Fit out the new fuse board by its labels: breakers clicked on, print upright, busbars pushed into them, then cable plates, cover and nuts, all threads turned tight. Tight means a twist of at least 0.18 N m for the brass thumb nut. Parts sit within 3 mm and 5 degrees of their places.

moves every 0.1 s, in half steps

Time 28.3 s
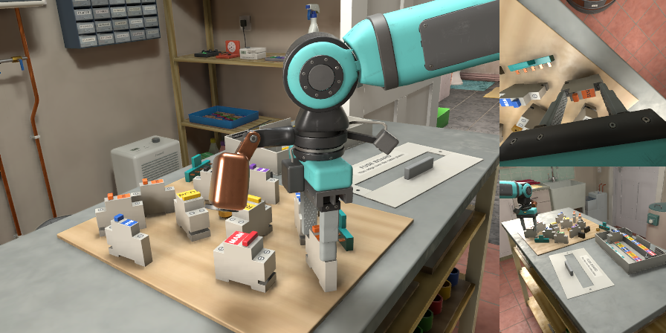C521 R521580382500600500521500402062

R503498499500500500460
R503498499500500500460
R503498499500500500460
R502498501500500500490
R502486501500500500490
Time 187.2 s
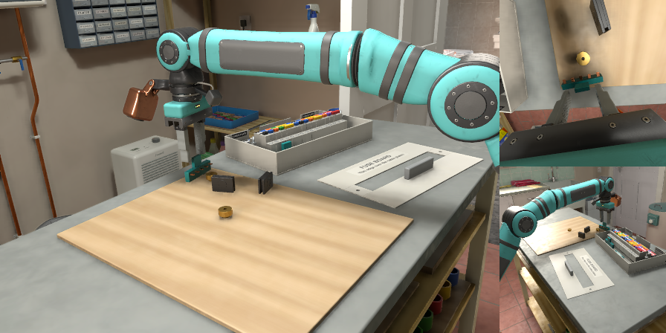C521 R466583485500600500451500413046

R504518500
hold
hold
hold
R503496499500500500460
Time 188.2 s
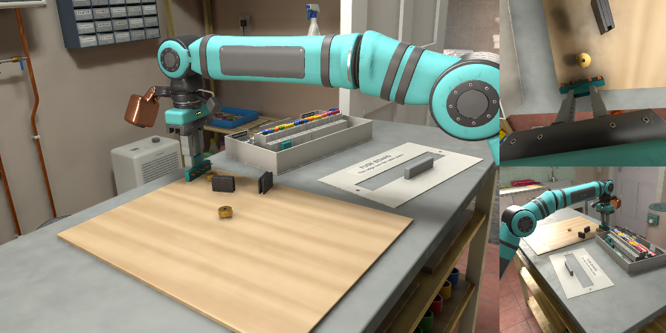C521 R466585485500600500451500413026

R502484501
R502464501
R506434501499496502500
R513406501499486502500
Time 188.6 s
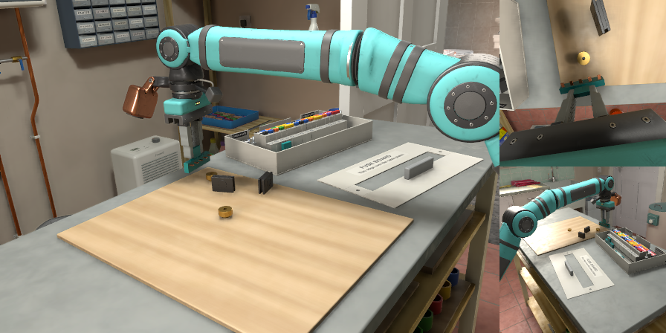C521 R467578485500600500453500412026

R526396503500468500500
R539408504500448500500
R552434506500432500500
R558458507498424499500
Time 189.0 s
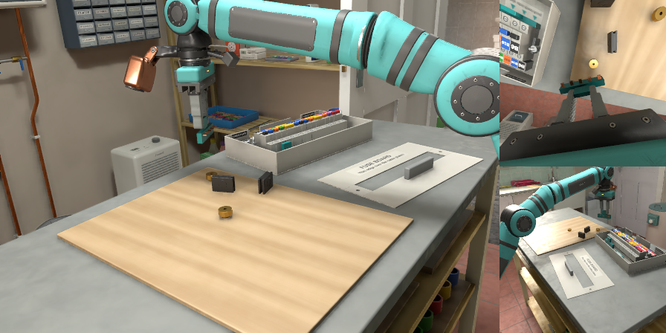C521 R473563486500600500485500401026

R560476508498422499500
R557490509500422500500
R557496509500422500500
R558496507500422500500
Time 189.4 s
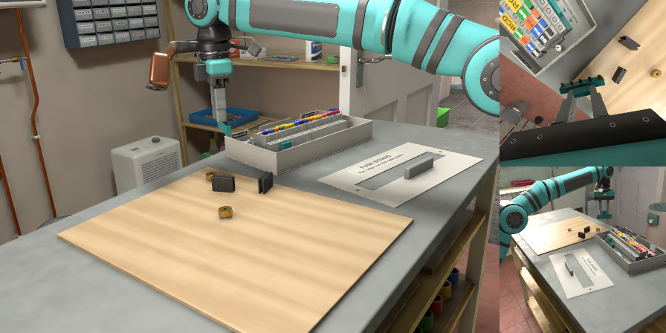C521 R484562487500600500534500406026

R557496509500422500500
R557496509500422500500
R557496509500422500500
R558498507500422500500
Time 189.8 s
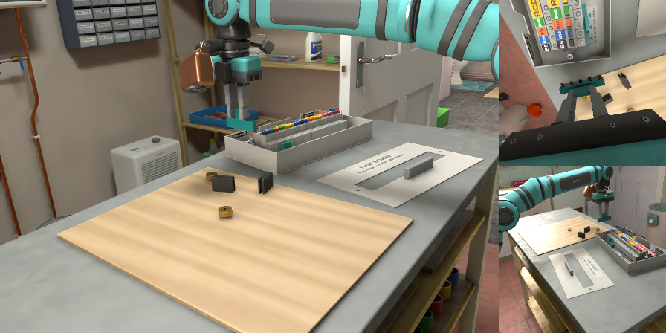C521 R494562489500600500575500434026

R558496507500422500500
R558496507500422500500
R558496507500422500500
R556498506500422500500
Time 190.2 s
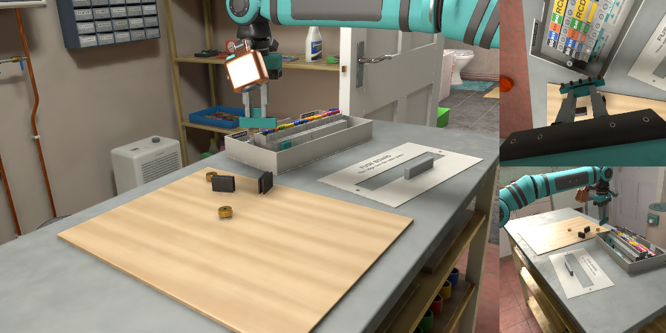C521 R502562490500600500596500473026

R556496506500422500500
R557496509501422498500
R557496509501422498500
R556498506501422498500
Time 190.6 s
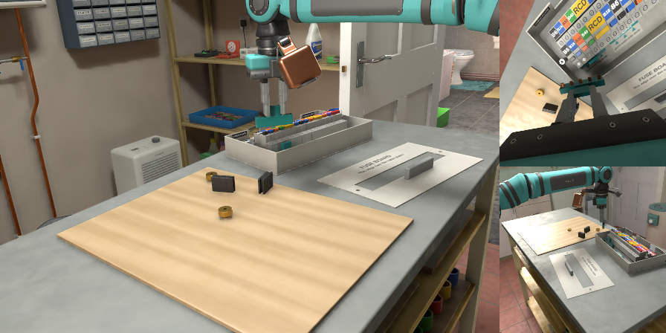C521 R514562492500600500596500529026

R552500506500428500500
R545502505500440500500
R532502504500456500500
R520502502501474498500
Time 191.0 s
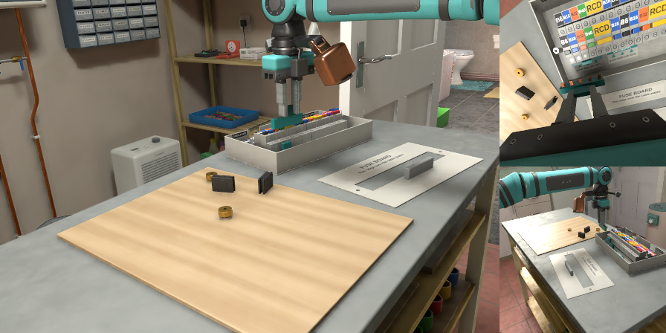C521 R521562493500600500580501561026

R511502501501486498500
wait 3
R501496498
hold
hold
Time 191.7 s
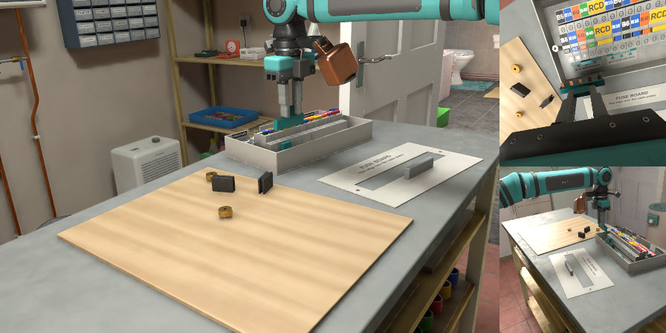C521 R522563493500600500577500564026

R499498497
hold
hold
hold
B500499500
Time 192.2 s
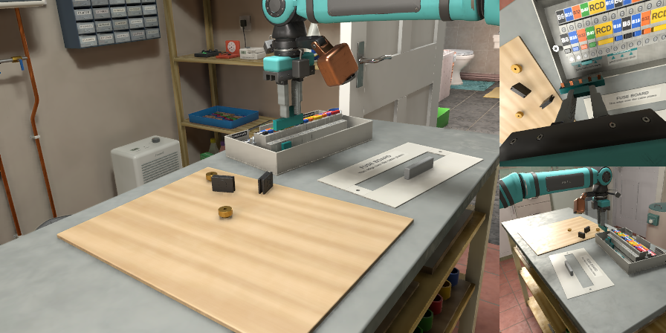C521 R521563493500600500577500564026

B500491500
R503496499 B500476500
R506496501499500502500 B500460500
B500450500
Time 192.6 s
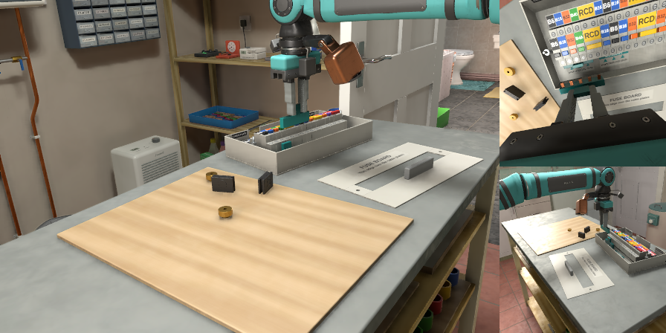C521 R527563499501600500577500564026

B500447500
B500451500
B500462500
B500477500
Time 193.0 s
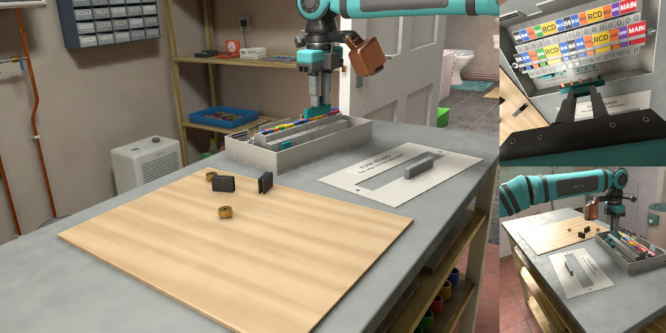C521 R541563513500600499577501564026

hold
hold
hold
hold
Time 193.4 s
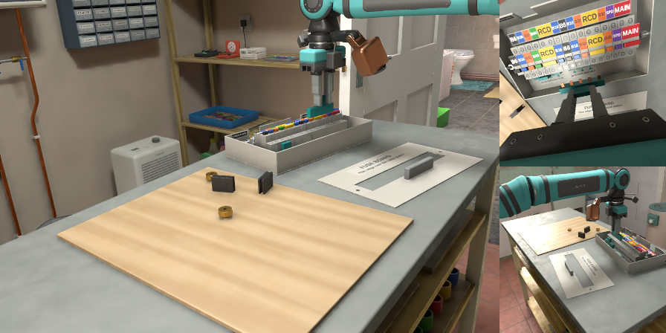C521 R543563515500600500577500564026

hold
hold
hold
R503510499
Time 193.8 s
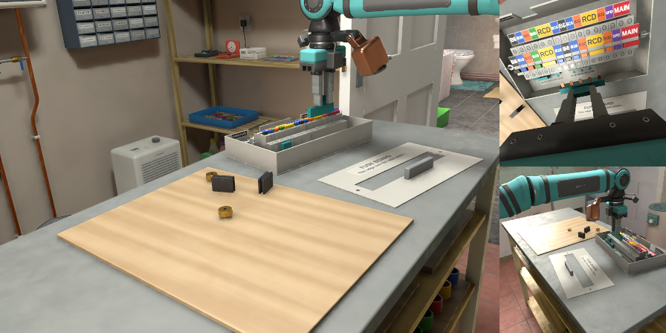C521 R543563515500600500577500564026

R503524499
R501534498
R501536498
R501530498
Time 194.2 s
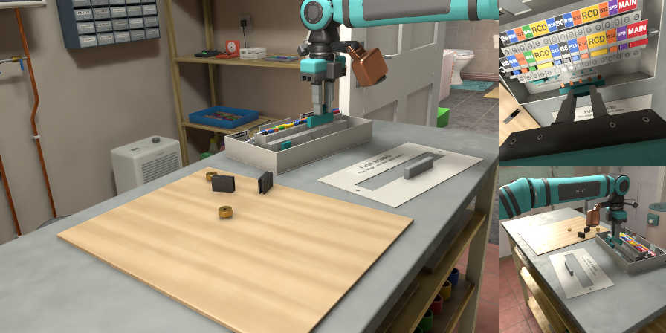C521 R543568515500600500577500564026

R503520499
R503508499
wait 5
R503498499
hold
hold
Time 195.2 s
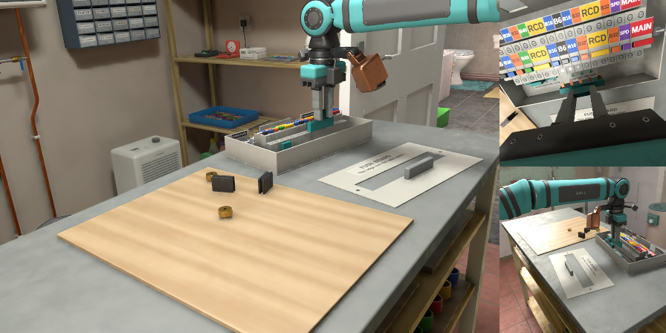C521 R543572515500600500577500564026

hold
R503518499
R503540499
R502558501
R500560500
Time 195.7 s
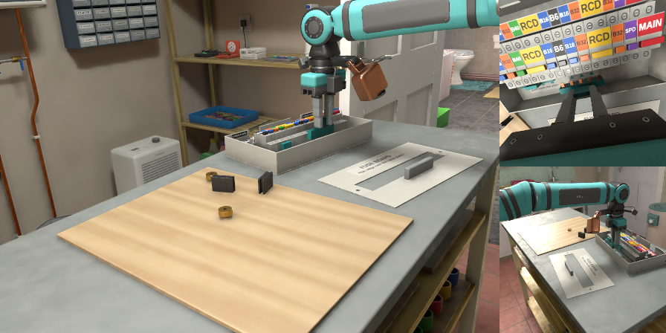C521 R543578515500600500577500564026

R500550500
R500538500
R499520502
R497508505
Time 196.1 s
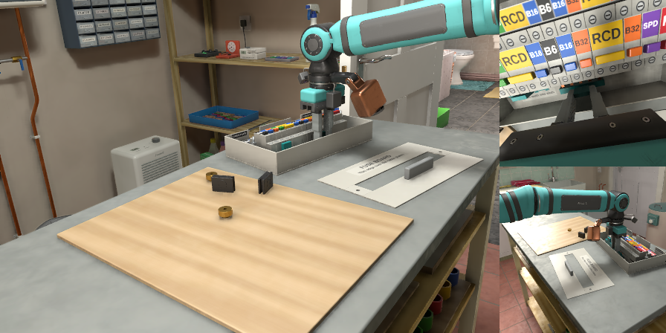C521 R543586516500600500577500564026

R495500509
R491498511
R490498513
R490498513
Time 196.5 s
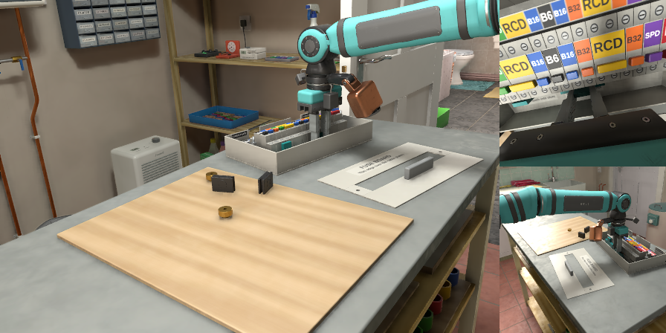C521 R541586517500600500577500564026

hold
R502498501
R503498499502500501500
hold
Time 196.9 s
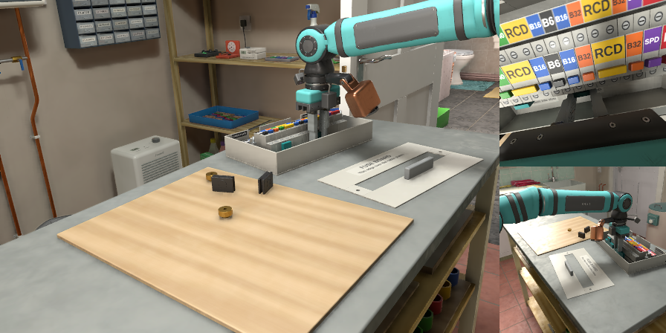C521 R541586518500600500577500564026

hold
R501498498500500500520
hold
hold
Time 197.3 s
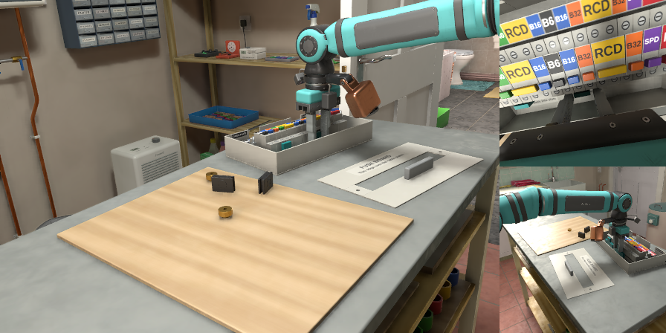C521 R541587518500600500577500564046

hold
R503492499
R503476499
R501454498500502500500
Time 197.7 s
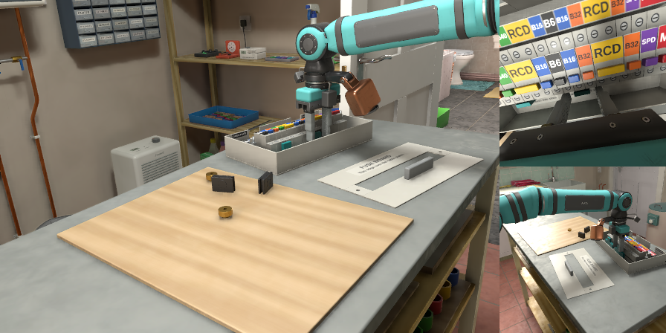C521 R541584518500600500577500563046

R496428491500506500500
R489414478500512500500
R473426450500526500500
R456450423502540501500
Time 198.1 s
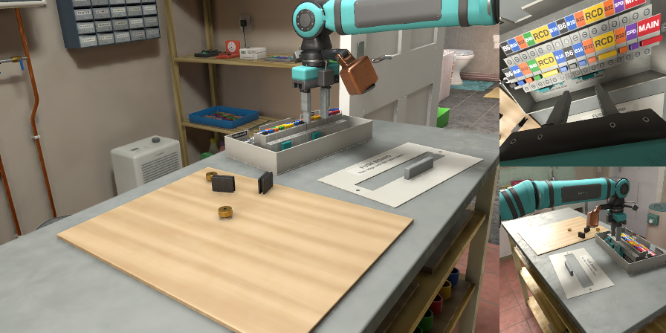C521 R537571513500600500584500554046

R445474402502550501500
R442486396500554500500
R442494396499554502500
R442498396499554502500
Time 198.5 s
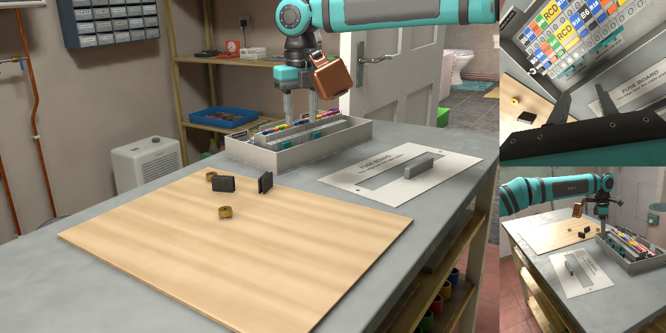C521 R526569494500600501597500523046

R443498397499554502500
R443498397499554502500
R441502398499554502500
R441508398499554502500
